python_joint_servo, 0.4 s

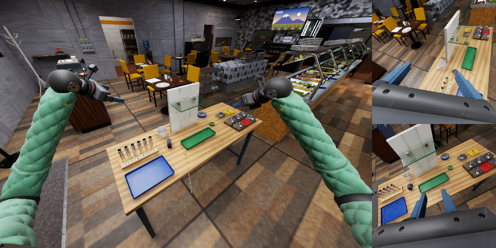R joints 48 39 -28 122 -126 88 24, 777 -176 490, 63 38 -68, 49 -87 -4, 36. L joints 23 51 12 128 -125 86 -9, 700 475 545, 83 -14 -53, -38 -85 -37, 110. Torso joints 824. Head 9 36. Camera 149 15 799, 80 12 -59, 15 -99 0
right.servo_j([0.845, 0.677, -0.494, 2.131, -2.194, 1.534, 0.410])
right.gripper.move(0.036)
left.servo_j([0.403, 0.887, 0.204, 2.237, -2.175, 1.499, -0.163])
left.gripper.move(0.110)
torso.move(0.824)
head.move(0.149, 0.623)

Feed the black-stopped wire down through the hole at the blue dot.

right.servo_j([0.820, 0.577, -0.638, 2.117, -2.368, 1.565, 0.523])
left.servo_j([0.442, 0.860, 0.161, 2.215, -2.166, 1.469, -0.165])
